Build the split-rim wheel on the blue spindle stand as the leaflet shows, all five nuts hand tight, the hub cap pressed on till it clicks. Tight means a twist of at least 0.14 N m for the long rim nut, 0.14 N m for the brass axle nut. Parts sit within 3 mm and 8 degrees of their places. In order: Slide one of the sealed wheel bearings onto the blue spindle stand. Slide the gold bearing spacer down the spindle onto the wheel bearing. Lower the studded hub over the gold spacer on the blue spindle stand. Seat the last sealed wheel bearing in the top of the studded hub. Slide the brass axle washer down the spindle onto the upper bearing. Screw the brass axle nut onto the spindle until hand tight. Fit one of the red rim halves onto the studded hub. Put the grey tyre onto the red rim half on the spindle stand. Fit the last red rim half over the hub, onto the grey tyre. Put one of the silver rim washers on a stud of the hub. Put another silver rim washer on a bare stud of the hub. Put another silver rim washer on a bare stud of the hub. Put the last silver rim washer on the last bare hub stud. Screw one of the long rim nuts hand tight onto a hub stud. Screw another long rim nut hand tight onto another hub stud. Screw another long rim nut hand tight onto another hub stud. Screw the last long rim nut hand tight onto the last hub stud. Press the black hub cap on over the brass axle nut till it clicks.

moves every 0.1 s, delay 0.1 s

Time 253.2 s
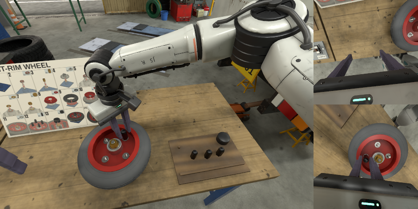C546 R475610317500600500437500422027e546523307 L404594278500600500599500517104e367534213

R500500500500446500500
R500501500500446500500
R500501500500446500500
R500500499500445500500
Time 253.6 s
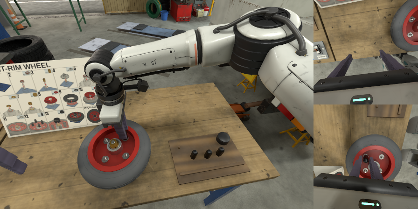C546 R475610317500600500514500401027e547526308 L404594278500600500599500517104e367534213

R500500500500445500500e500501500
R500500500500446500500
R500499500500446500500
R500500500500446499500
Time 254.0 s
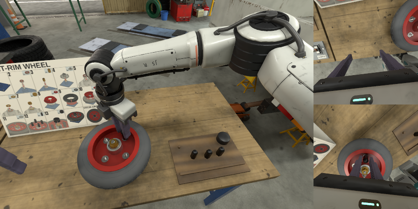C546 R475610317500600500583500444027e548527308 L404594278500600500599500517104e367534213

R500500500500446499500
R500500500500446500500
R500500500500447500500
R500500500500456500500
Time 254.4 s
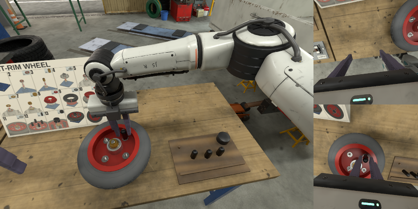C546 R475610317500600500597500524027e548530308 L404594278500600500599500517104e367534213

R500501500500467500500
R500500500500482500500
R500500500
hold
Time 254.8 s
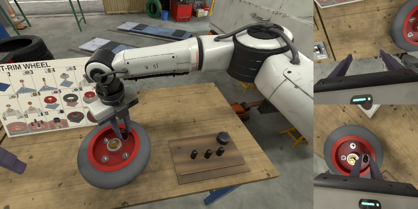C546 R475610317500600500573500568027e549531309 L404594278500600500599500517104e367534213

R500500500500500499481
hold
hold
hold
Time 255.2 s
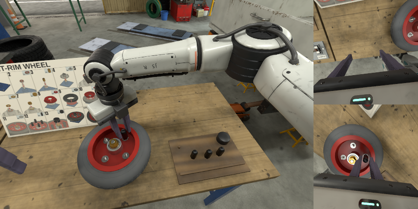C546 R475610317501600500573500569027e548531309 L404594278500600500599500517104e367534213

hold
hold
R500500500500504501500
R500500500500524501500
R500500500500544500500
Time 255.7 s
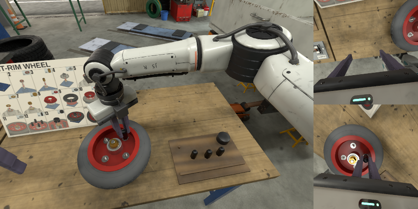C546 R475610317500600500574500567018e548531309 L404594278500600500599500517104e367534213

R500500500500552500500e499492499
R500500500500554500500
R500500501500554500500
R500500501500554500500
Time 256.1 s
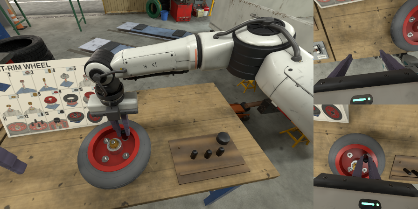C546 R475610317500600500600500499018e548529308 L404594278500600500599500517104e367534213

R500500501501555500500
R500500500501555500500
R500500501501554500500
R500500501501554500500
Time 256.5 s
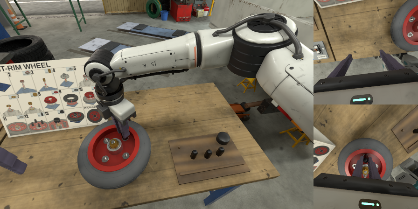C546 R475610317500600500566500425018e547527308 L404594278500600500599500517104e367534213

R500500501501554500500
R500500501501554500500e499491498
R500500501501555500500
R500500500501555500500
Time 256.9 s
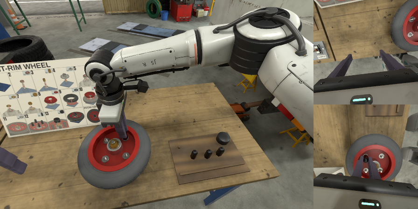C546 R474610317500600499490499401018e547525308 L404594278500600500599500517104e367534213

R500500501501554500500
R500500501500554500500
R500500501500555500500
R500500500501554499500
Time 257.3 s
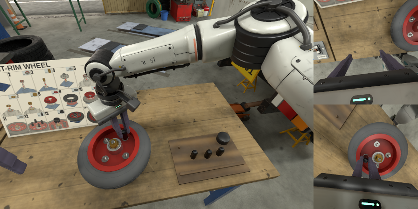C546 R474610317500600499419499441018e546522307 L404594278500600500599500517104e367534213

R500500500501554499500e494489496
R501500501500555500500
R501500501500554500500
R500500500500554499500
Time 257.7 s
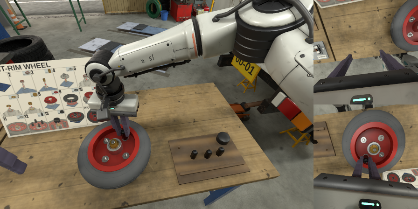C546 R475610317499600500402499521018e545519306 L404594278500600500599500517104e367534213

R500500500500555499500
R500500500500553500500
R500500501500543500500
R500500501500531499510
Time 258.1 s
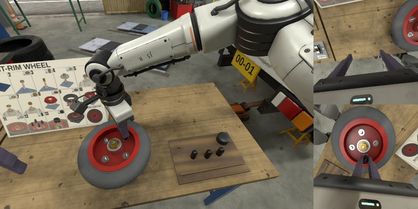C546 R475610317500600500449500586018e543515304 L404594278500600500599500517104e367534213

R500500501500517500509
R501500500500507500500
hold
R500500500
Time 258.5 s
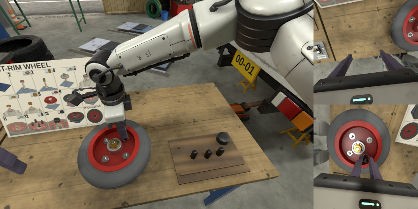C546 R475610317500600500477500597028e542513303 L404594278500600500599500517104e367534213

hold
hold
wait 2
R500500499500477500500
R500500500500454500500
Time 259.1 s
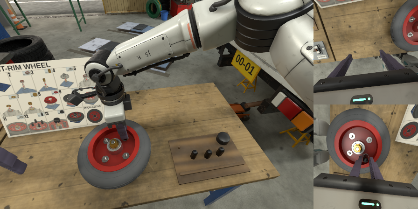C546 R475610317500600500477500597027e542513303 L404594278500600500599500517104e367534213

R500501500500446500500
R500500500500446500500e503507503
R500500500500446500500
R500500500500445500500
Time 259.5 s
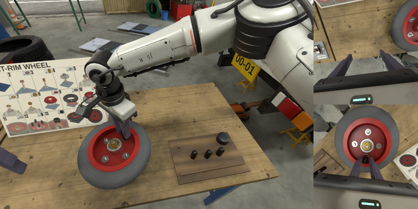C546 R475610317500600500416500555027e544517305 L404594278500600500599500517104e367534213

R500500500500445500500
R500500501500446500500
R499500500500446500500
R500500500500446500500
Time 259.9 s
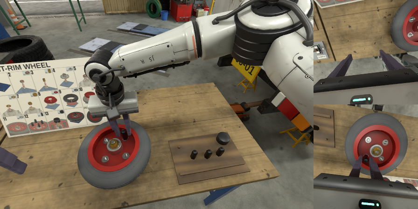C546 R475610317500600500403500474027e545521306 L404594278500600500599500517104e367534213

R500500500500446500500
R500500500500446500500
R500500500500446500500
R500501499500445500500e501504501
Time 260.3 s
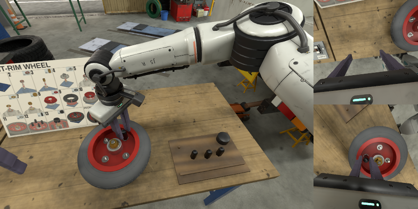C546 R475610317500600500454500411027e546524307 L404594278500600500599500517104e367534213

R500500500500445500500
R500500500500446500500
R500500500499446500500
R500500500500446500500
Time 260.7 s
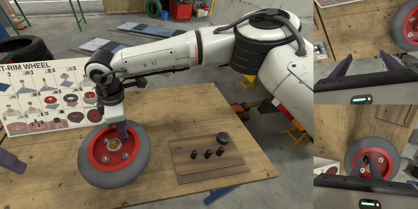C546 R475610317500600500535501406027e547527308 L404594278500600500599500517104e367534213

R500500500500446500500
R500500500500446499500
R500501500500446499500
R500500500500445500500
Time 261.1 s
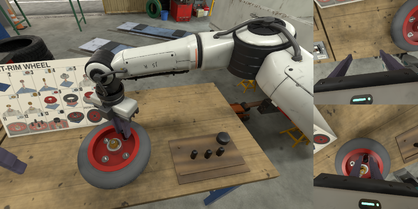C546 R475610317500600500593500462027e548529308 L404594278500600500599500517104e367534213

R500500500500445500500e501499500
R500500500500448500500
R500500500500456500500
R500500500500467500500
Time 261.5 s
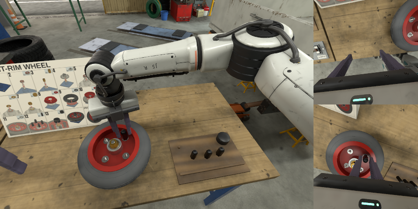C546 R474611317500600500590500543027e548530309 L404594278500600500599500517104e367534213

R500500500500482500500
hold
hold
R500500500500500500481
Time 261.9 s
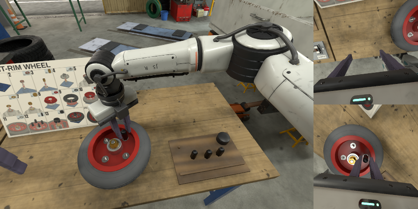C546 R475610317500600500573500569027e548531309 L404594278500600500599500517104e367534213

hold
hold
hold
R501500500500504500500
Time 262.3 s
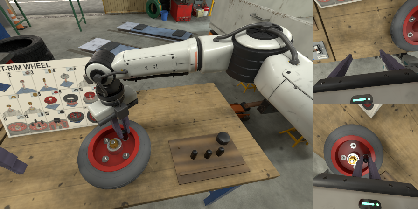C546 R474610317500600500573500569018e548531309 L404594278500600500599500517104e367534213

R501500500500524500500
R501500500500544499500
R500500500500552499500
R500500500500554500500
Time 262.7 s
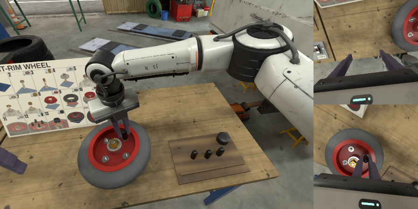C546 R475610317500600500592500539018e548531309 L404594278500600500599500517104e367534213

R500500500500555500500
R500500500500555500500
R500500500500554500500e499494499
R500500500500554500500
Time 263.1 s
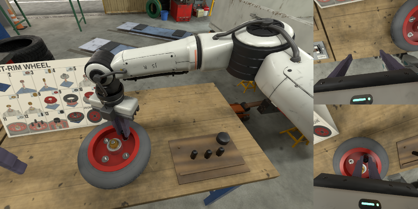C546 R475611317500600500591500458018e548529308 L404594278500600500599500517104e367534213

R500500500500554500500
R500500500500554500500
R500500500500555500500
R500500500500555500500e498491498
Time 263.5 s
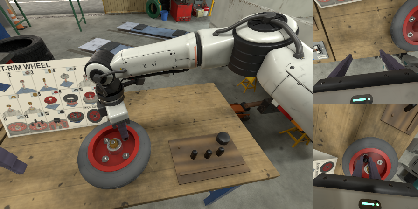C546 R475611317500600500531500405018e547527308 L404594278500600500599500517104e367534213

R500500500500554500500
R500500500501554500500
R500500501501554500500
R500500501500554500500
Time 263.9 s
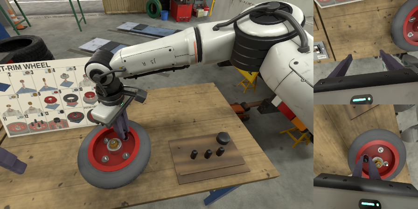C546 R475610316500600500450500413018e546524307 L404594278500600500599500517104e367534213

R500500501501555500500
R500500501501555500500
R500500501500554500500
R500500501501554500500
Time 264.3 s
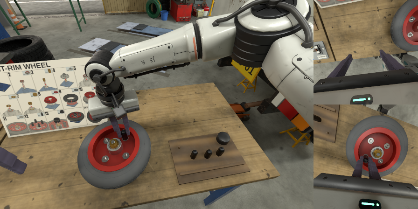C546 R475611317500600500402500479018e546521307 L404594278500600500599500517104e367534213

R500500501501554500500
R500500501500555500500e493487495
R500500501500555500500
R500500501501552499500
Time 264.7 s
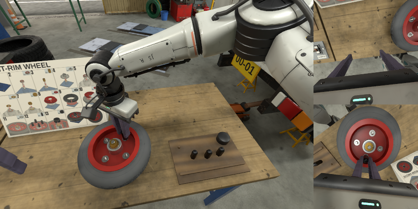C546 R474611317500600499419500558018e544517305 L404594278500600500599500517104e367534213

R500500501501543499500
R501500501500531500510
R501500501500517500509
R500500501501507499500
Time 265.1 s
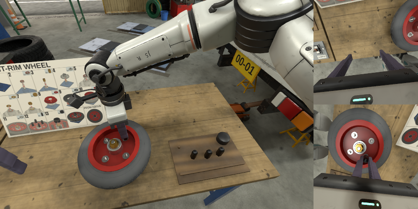C546 R475611317500600499471500596018e542513303 L404594278500600500599500517104e367534213

hold
R501500501
hold
R500500499
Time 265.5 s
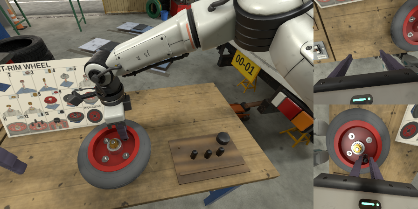C546 R475611317500600500477500597027e542513303 L404594278500600500599500517104e367534213

hold
hold
hold
R500500500500477500500
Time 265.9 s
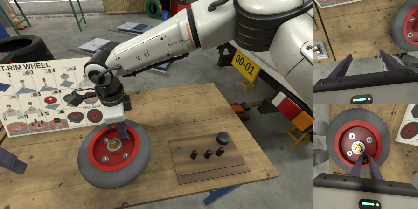C546 R475611317500600500477500597027e541513303 L404594278500600500599500517104e367534213

R500500500500454500500
R500500500499446500500
R500500500499446500500
R500501500500446500500
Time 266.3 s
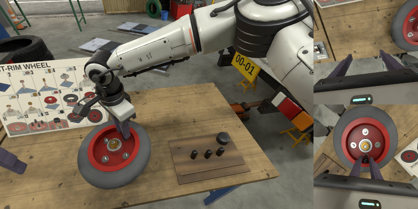C546 R475611317500600500422500563027e543516304 L404594278500600500599500517104e367534213

R500500500500446500500
R500500500500446500500
R500500500500446500500
R500500499500445500500
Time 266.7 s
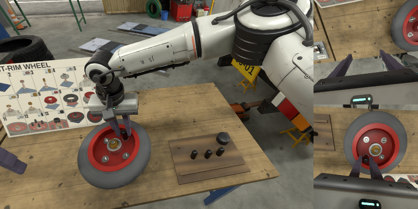C546 R475611317500600500401500485027e545520306 L404594278500600500599500517104e367534213

R500500500500445500500
R500501500500446500500
R500500501500446500500
R500500500500446500500
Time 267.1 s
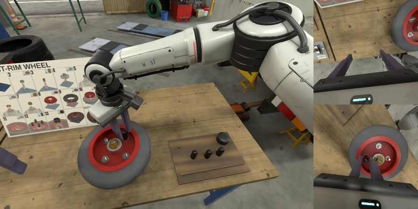C546 R475611317500600500445500417027e546524307 L404594278500600500599500517104e367534213

R500500500500448500500
R500500500499456500500
R500500500499468500500
R500500500500483500500
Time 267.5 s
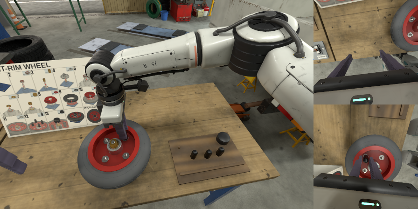C546 R475611317500600500513500401027e547527308 L404594278500600500599500517104e367534213

hold
hold
R500500500500500500481
hold
hold
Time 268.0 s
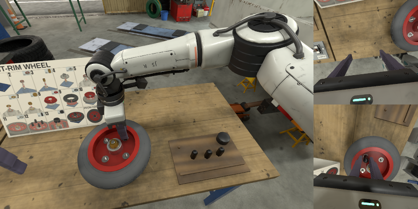C546 R475611317500600500523500403027e547527308 L404594278500600500599500517104e367534213

hold
hold
hold
R500500500500504500500e499495499
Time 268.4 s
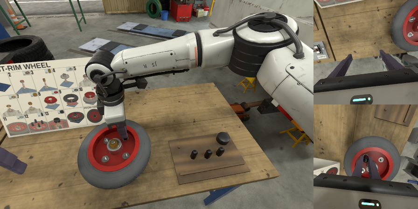C546 R475611317500600500523500403018e547527308 L404594278500600500599500517104e367534213

R500500500500523500500
R500500500500544500500
R500500500500553500500
R500500500500554500500
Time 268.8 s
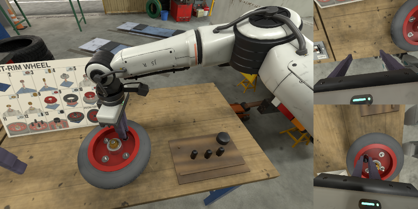C546 R475611317500600500478500402018e547525308 L404594278500600500599500517104e367534213

R500500500500554500500
R500500501500554500500
R500500501500554500500
R500500501501555500500
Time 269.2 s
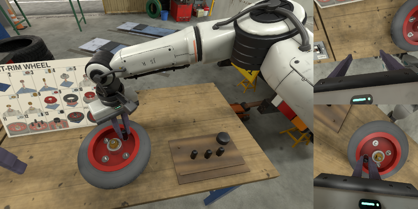C546 R475611317500600500413500450018e546523307 L404594278500600500599500517104e367534213

R500500501501555500500e497490497
R500500501500554500500
R500500501500554500500
R500500501501553500500
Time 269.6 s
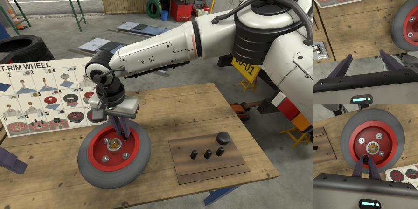C546 R475611317500600499405500531018e545520306 L404594278500600500599500517104e367534213

R500500501501543500500
R500500501500532500500
R500500501500525500500e496493497
R499500502501521500500
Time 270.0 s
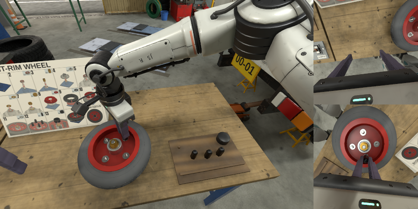C546 R474611317500600499439500579018e544517305 L404594278500600500599500517104e367534213

R498500502501520500500
R497500503500519500500
R497500503501512500500
hold
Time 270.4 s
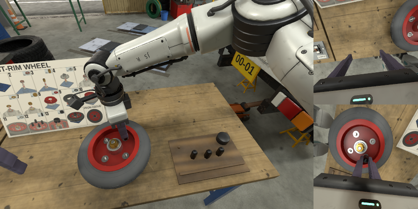C546 R474611317501600499463501593018e542515304 L404594278500600500599500517104e367534213

hold
R499500502501497501500
R500500501501494501511
hold
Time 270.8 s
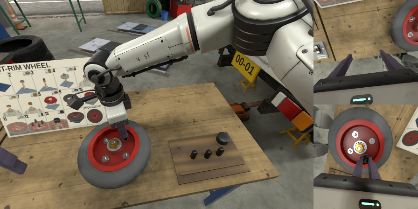C546 R474611317500600500461500592018e542515304 L404594278500600500599500517104e367534213

R501500500500498500500
hold
hold
hold
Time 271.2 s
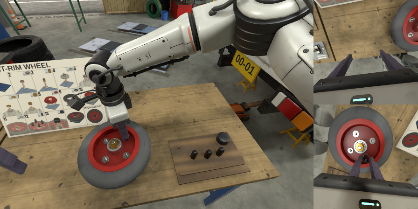C546 R475611317500600500459500591029e542515304 L404594278500600500599500517104e367534213

R500498499500500500504
R502489499500499500500
R506481499500495500500
R517481497500481500500
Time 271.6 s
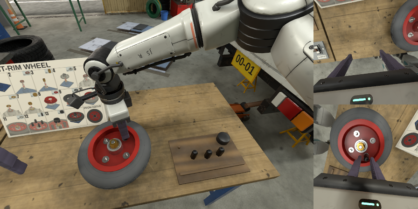C546 R475608317500600500457500590033e543513304 L404594278500600500599500517104e367534213

R529486495500467500500
R536492494500461500500
R539498494499460500500
R538502493499460499500
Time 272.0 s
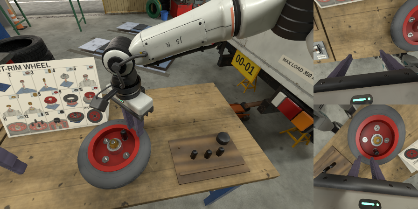C546 R488602314499600501419499559033e556509305 L404594278500600500599500517104e367534213

R538506493500461499500
R538508493500461499500
R538510494499460499500
R537511494499460499500
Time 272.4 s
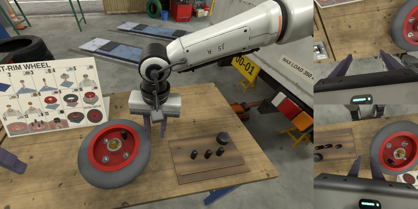C546 R505605311500600501400500502033e574511305 L404594278500600500599499517104e367534213

R537511493500460500500e534505493
R537511493500460500500
R537511494500460499500
R537512494499460499500
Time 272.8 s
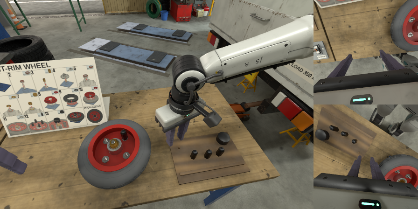C546 R522610308499600501417500444033e590515302 L404594278501600500599499517104e367534213

R536511494499461499500
R534510494500464499500
R529508495500469500500e525505485
R516505497500482500500
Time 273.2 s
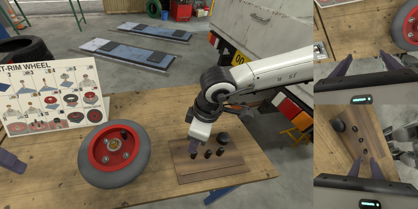C546 R537615305500600500461500408033e605520296 L404594278500600500599500517104e367534213

hold
hold
hold
R500509500
